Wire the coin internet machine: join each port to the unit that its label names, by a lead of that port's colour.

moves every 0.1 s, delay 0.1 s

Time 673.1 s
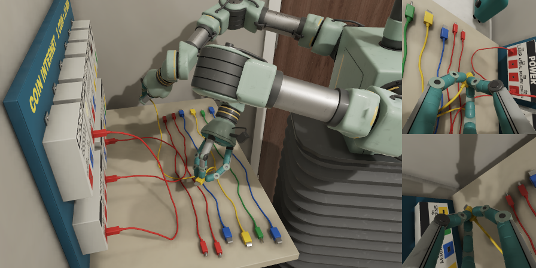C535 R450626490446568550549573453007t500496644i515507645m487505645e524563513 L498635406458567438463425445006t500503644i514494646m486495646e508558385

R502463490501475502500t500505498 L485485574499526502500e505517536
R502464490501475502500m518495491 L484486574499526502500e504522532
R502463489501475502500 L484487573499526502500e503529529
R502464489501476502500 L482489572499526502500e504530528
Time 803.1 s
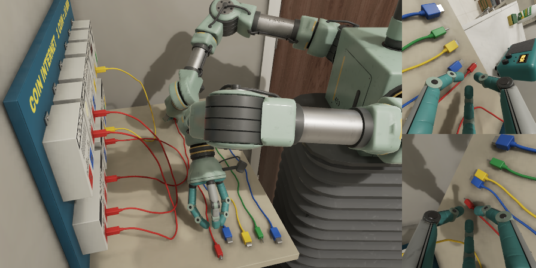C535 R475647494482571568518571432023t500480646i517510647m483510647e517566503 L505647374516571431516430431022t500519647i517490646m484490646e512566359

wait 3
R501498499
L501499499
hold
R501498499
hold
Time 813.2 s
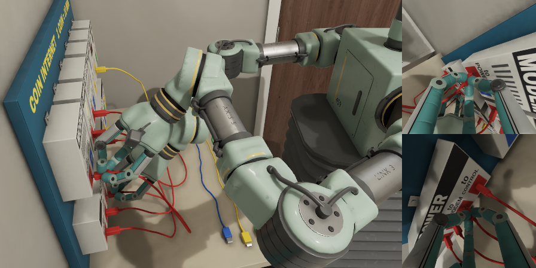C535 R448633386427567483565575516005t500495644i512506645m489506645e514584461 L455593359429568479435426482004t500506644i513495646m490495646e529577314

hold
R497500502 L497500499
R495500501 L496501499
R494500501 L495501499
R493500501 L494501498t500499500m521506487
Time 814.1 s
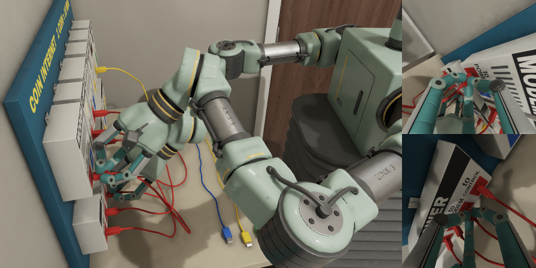C535 R447633386427567483565575516005t500496644i512507645m489507645e514584461 L453593358429568479435426483004t500504644i513494646m490493646e529577315

hold
Li478505488
Rm520494489
hold
R496500502
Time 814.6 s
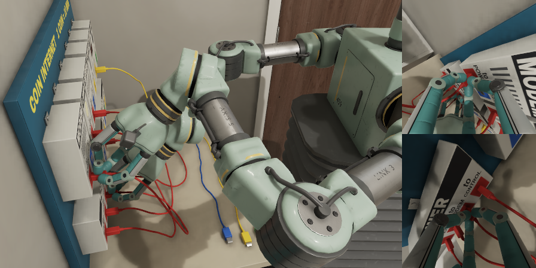C535 R446633385428567483565574516005t500496644i512507645m489507645e514584460 L453593358429568479435426483004t500504644i513494646m490493646e529577315

R499499502 L499499500
R501499501i485495492m515495492 L501498501i484506491m516506491
R502499501i495499498m505498498 Li494501498m506502498
Ri500501500m500501500 Lt500501500i500499500m499500500
Rt500498500i501501500m498502500 L501499501t500502500i501499500m498499500
Rt500496500i502502500m498502500 Lt500504500i502498500m498498500
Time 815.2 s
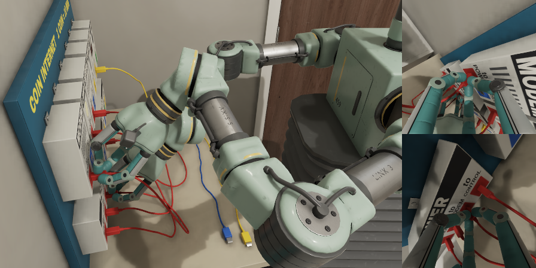C535 R447633385427567483565575516007t500495644i513507646m488507646e514584461 L453593359429568479435426482006t500505644i514494647m489493646e529577315

Rt500495500i503502500m497502500 L502499501t500505500i503498499m497498499
Rt500489501i505504500m495503500 Lt500510502i505496500m494496500
Rt500490502i504502501m495503501 Lt500510502i504497500m495498500
Rt500492502i501501501m498501501 Lt500508502i500499501m498499501
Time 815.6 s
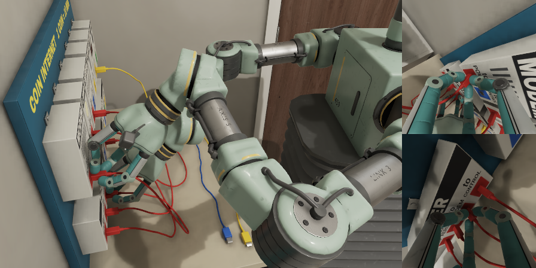C535 R446633385427567483565575516016t500489644i516509646m484509646e514584461 L452593358429568479435426482016t500511644i517491646m485491646e529577315

Rm501499501 Lt500506502
Rt500497501m501499500 Lt500506502m500500501
Rt500497501 L501498501t500506502
R502498502t500497502 L502497501t500506502
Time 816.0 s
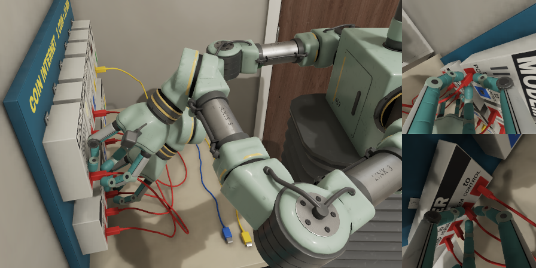C535 R447633385427566483564575516023t500482646i517510647m483510647e514584461 L453593358429568479435426482022t500517645i518490647m483490647e529577315

R504496502t500496502 L503496501t500507502
R506494503 L505494502
R508491503t500496501 L508491503
R512488504t500495501i502501500m498501500 L511488503t500508502i502499500m498500500
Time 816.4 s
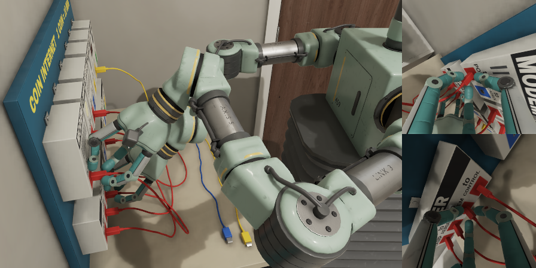C535 R448632386427566483564575516025t500479647i517510647m483510646e514583462 L454592359429568479435426482024t500520646i517490647m483489647e529576314

R521485506501500499500t500498500 L519484505500500499500
R531482509501500498500t500500499 L529480508t500502501
R545480512501500497500t500502499 L541476511501500498500t500497500
R556480515501501496500 L551473514501498498500t500496499
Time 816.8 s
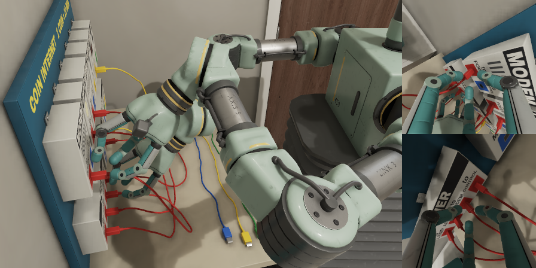C535 R453629387428567484565574516029t500477647i519511647m481511646e513580464 L459588360430568479434427482030t500526648i519489647m481490647e530572314

R564483518501503495500 L559476517501494496500
R568489519501505494500 L563481520502489495500t500498499
R567495520501511493500 L560488521502484494500
R562500521501516493500 L555493521502480494500
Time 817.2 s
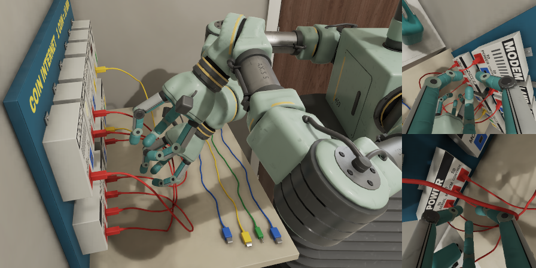C535 R472624392431571486569571515028t500478647i519511647m481511646e513573470 L476582365433570476433429477028t500522647i519489647m481489647e533559313

R554504528501522495500 L548500520502477494500
R546507537501525496500 L542506519502475495500
R537509548501526498500 L538514518503474495500
R531509557500527499500 L535520518503474496500e496467541
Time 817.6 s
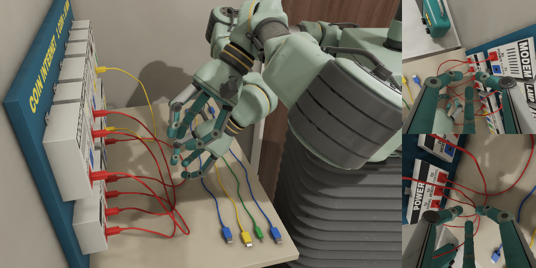C535 R488626400433574500574567500028t500478647i519511647m481511646e514563467 L490582370444575464436433461028t500522647i519489647m481489647e536539321

R525510564500527500500 L532526517503474497500e493476540
R519510569500527499500 L530530516502475497500e490484539
R512510572500526498500 L527533512503475497500e488492534
R506509574499526496500 L524535509504476497500
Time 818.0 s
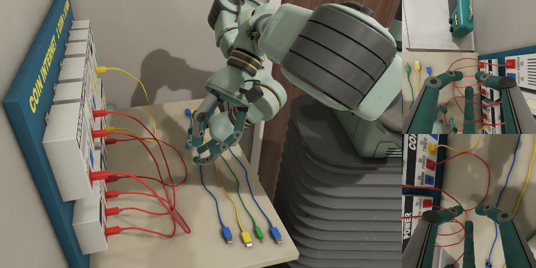C535 R495629419436575518572567480028t500478647i519511647m481511646e516554469 L500590375457577454447437444028t500522647i519489647m481489647e535529334

R501509574498525495500 L519536504505476497500
R497509574497525494500 L515538501506476496500
R494508574496525494500 L511540498506476497500
R492508574496525494500 L508542498505476497500
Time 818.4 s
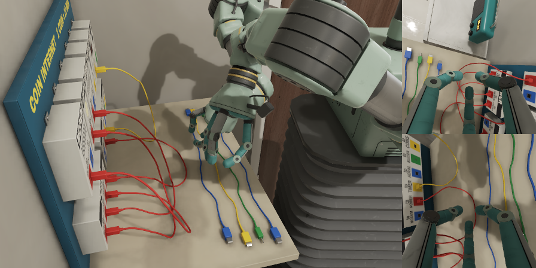C535 R495632442446578532567562460028t500478647i519511647m481511646e517551481 L506602376472581449461442429028t500522647i519489647m481489647e531529341

R491507573497525495500e508509561 L506543500503475499500
R492508573498525497500 L506545504500475500500
R492509571500525499500 L505546509497476501500e476528531
R492510569503525502500 L504547514494477501500
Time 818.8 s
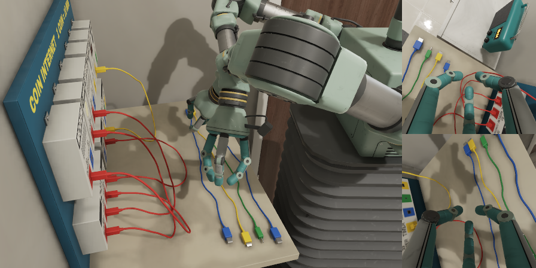C535 R492635464460582541558558442028t500478647i519511647m481511646e519552499 L508615376487583446480444419028t500522647i519489647m481489647e526535344

R493512565505525504500 L503548517492478501500
R493513561508524505500 L503549519490478501500
R494515555509523505500e500514511 L503548519490479501500
R494517550510521505500e497524510 L502546517490481500500
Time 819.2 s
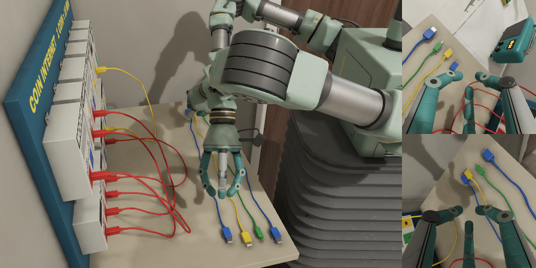C535 R490639484469578554540562432028t500478647i519511647m481511646e522554509 L509630381500578437499437422028t500522647i519489647m481489647e519543358

R495517542509519504500e496527509 L502541513491483500500
R496517534507517503500e496529508 L502536509493485500500
R497515525505514502500e497525507 L502529503495488500500
R498513517503511502500e497523504 L503522499498490500500
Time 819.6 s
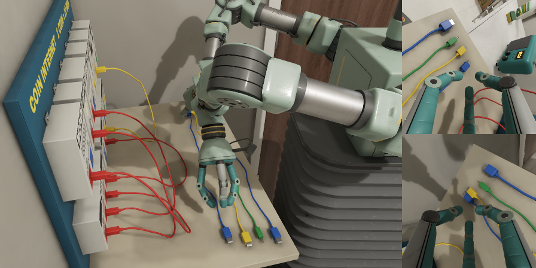C535 R488644497478572566523569432028t500478647i519511647m481511646e521560512 L509642385512572431512430429028t500522647i519489647m481489647e514553372

R499508509502507501500e498516503 L502513497499493500500
hold
R501500500
hold
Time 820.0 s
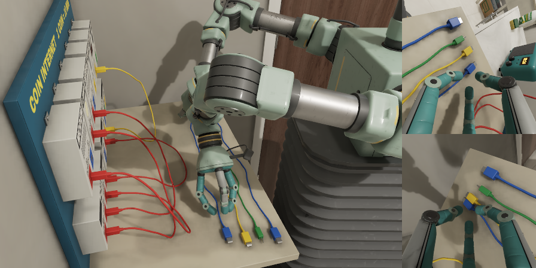C535 R488647501483571569517571432028t500478647i519511647m481511646e521565513 L510647384518571431517429432028t500522647i519489647m481489647e513558374

hold
hold
hold
R501499498 L501499498
R501499497 L501500497
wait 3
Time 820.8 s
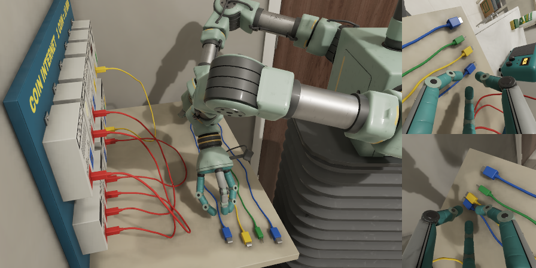C535 R488647500483571569517571432028t500478647i519511647m481511646e520565513 L510647384518571431518429432028t500522647i519489647m481489647e513559373

hold
L503504492
L505510484
L507516477500501500500
L507518475
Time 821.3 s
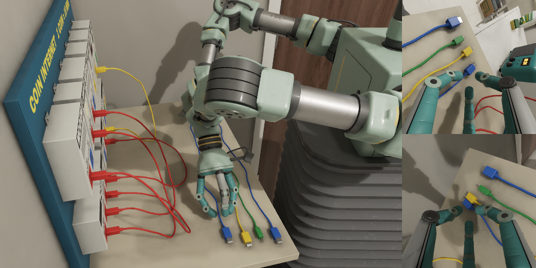C535 R488647500483571569517571432028t500478647i519511647m481511646e520565513 L510648383518571431518429432028t500522647i519489647m481489647e513559372

L506515478e497517478
L505511484e497518481
L504506490
L502503495t500496500i495502500m505502500
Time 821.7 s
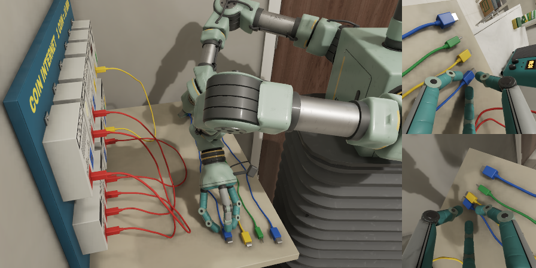C535 R488647500483571569517571432028t500478647i519511647m481511646e520565513 L512653376517571431517429431028t500522647i519489647m481489647e512564366

L502503497t500495500i495502500m505502500
L501505498t500495500i495502500m505502500
L501504499t500495500i499499500m501499500
Lt500495500
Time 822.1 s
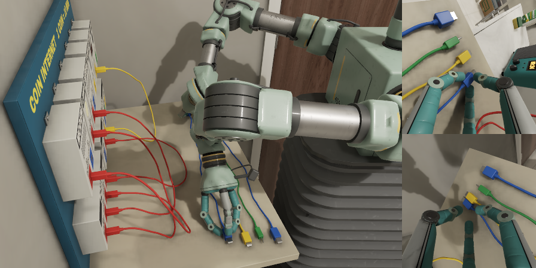C535 R488647500483571569517571432028t500478647i519511647m481511646e520565513 L512654375517571431517429431018t500517647i516493647m484493647e512565364

Lt500495500m500497500
Lt500495500
Lt500499499i498497500m501497500
Lt500495497i492501497m508501497
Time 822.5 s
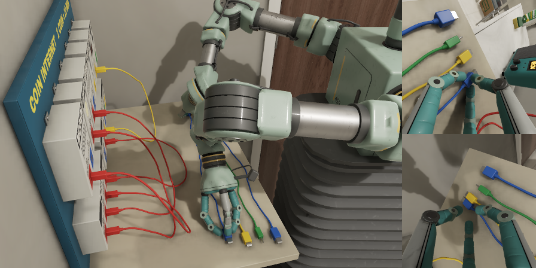C535 R488647500483571569517571432028t500478647i519511647m481511646e520565513 L512655375517571431517429432014t500512647i516494646m484494646e512566364

Lt500491495i486504494m514504494
Lt500488493i483506491m517506491
Lm516506492
Lt500489494
Lt500490495
hold
R501498498 L501500498m516505492
R501498491 L502494495
R502498483 L503488490
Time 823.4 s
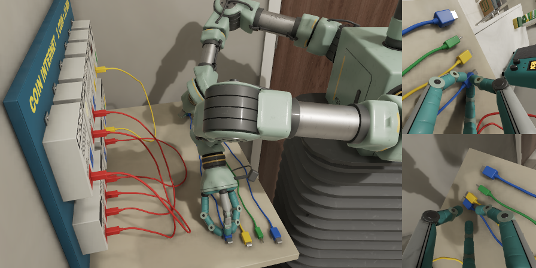C535 R488647500483571569517571432028t500478647i519511647m481511646e520565513 L512655375517570431517429432011t500510645i514495645m486495645e512566364

R503498474 L505484481
R504498468 L507484472t500494497i483506491m517506491
R505498465 L508488466
R505499465 L508492462i482506491
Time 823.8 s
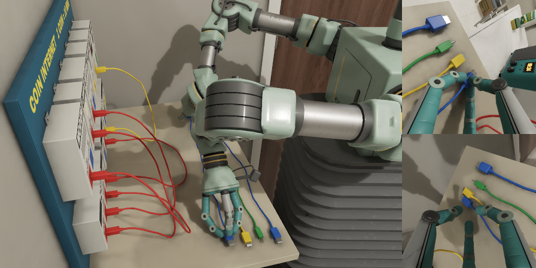C535 R488647494483571569517571432028t500478647i519511647m481511646e518564507 L513652371517571431517429432009t500507644i514495645m486495645e512562360

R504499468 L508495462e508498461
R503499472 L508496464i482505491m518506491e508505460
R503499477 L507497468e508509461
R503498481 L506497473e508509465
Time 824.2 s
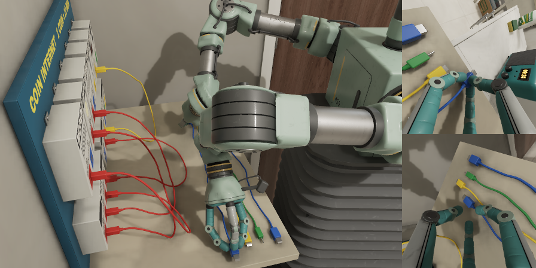C535 R489647484483570569517571432028t500478647i519511647m481511646e516564498 L515650360517571431517429431009t500508644i514495646m486495645e515561349

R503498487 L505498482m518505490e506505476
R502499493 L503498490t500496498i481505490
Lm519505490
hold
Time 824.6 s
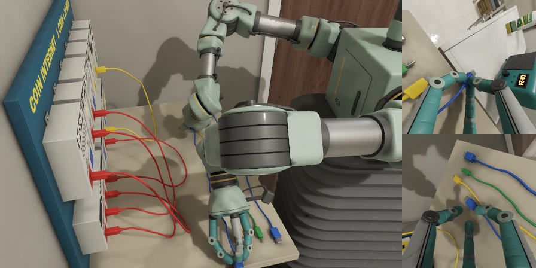C535 R490647479483570569517571432028t500478647i519511647m481511646e515563493 L517650353517571432517430431008t500506644i514495646m486495645e517562340

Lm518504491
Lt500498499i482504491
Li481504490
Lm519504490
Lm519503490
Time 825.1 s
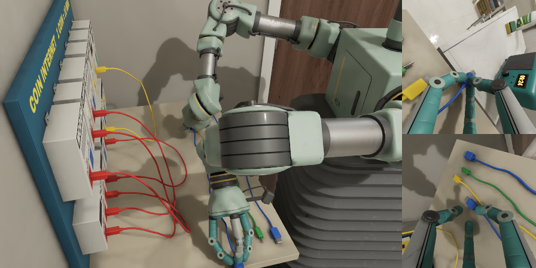C535 R489647479483570569517571432028t500478647i519511647m481511646e515563493 L516649352517571431517429431008t500506644i514495646m486495645e517562340

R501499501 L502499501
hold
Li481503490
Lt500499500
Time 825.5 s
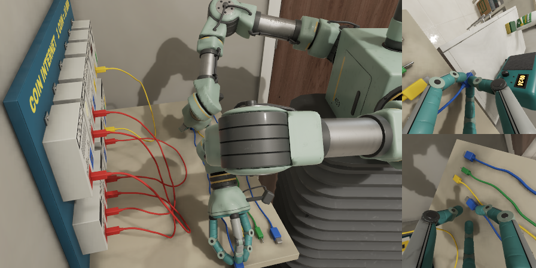C535 R489647479483570569517571432028t500478647i519511647m481511646e515563493 L517649353517571431517429431008t500506644i514495646m486495645e517562340

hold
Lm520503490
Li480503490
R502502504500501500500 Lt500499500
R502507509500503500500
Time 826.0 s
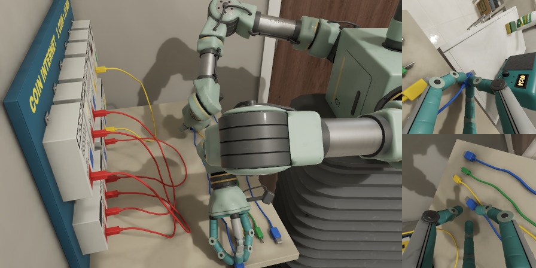C535 R489647479483570569517571432028t500478647i519511647m481511646e515563493 L517650353517571431517429431008t500506644i514494646m486494645e517562340

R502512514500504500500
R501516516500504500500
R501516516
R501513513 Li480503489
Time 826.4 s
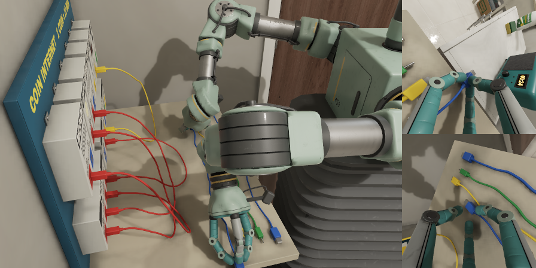C535 R490650482485570569515571431028t500478647i519511647m481511646e515566495 L517650353517571431517429431008t500506644i514494646m486494646e517562340

R500508509 Lm521502489
hold
R501503503t500505500i496498500m504498500 Lt500501500i479503489
R501505502 Lm520503489
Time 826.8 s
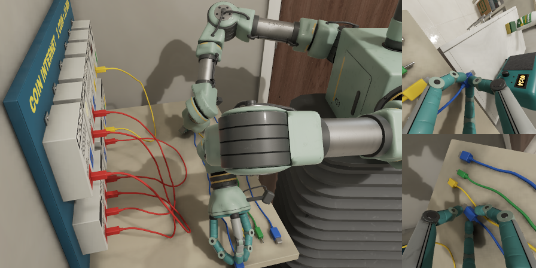C535 R490653485486570570514571431027t500478647i518510646m481511646e515568497 L517650353517571431517429431008t500506644i514494646m486494646e517562340

R500505502t500505500m504498500 L500498501
Rt500505500i496500501m504498500
R500503502t500505500i501504501m499502500 Lt500499500
Rt500505500
